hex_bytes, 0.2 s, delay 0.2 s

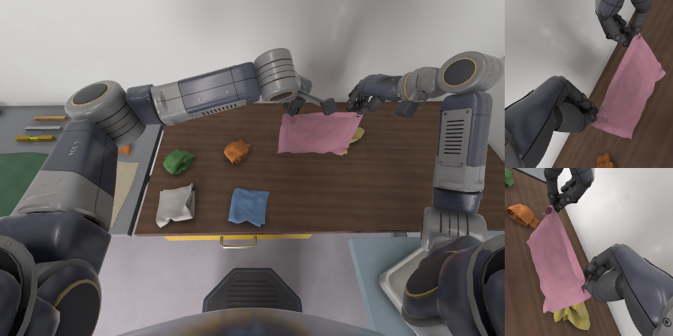R 291 404 444, 0 98 19, -66 -14 74, 0, tips 15 49 120, 23 57 126, 3 55 125, -13 49 122, -27 51 110. L 115 400 444, 0 98 19, -56 16 -82, 0, tips 15 -42 124, 22 -51 126, 5 -43 123, -12 -47 122, -28 -49 109. Base. Head 0 57. Camera 1470, 0 84 54, 100 0 0

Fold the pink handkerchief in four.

800800800800800800FFF800800800800800800800800800800800800800800800800800800800800800FFF800800800800800800800800800800800800800800800800800800800800
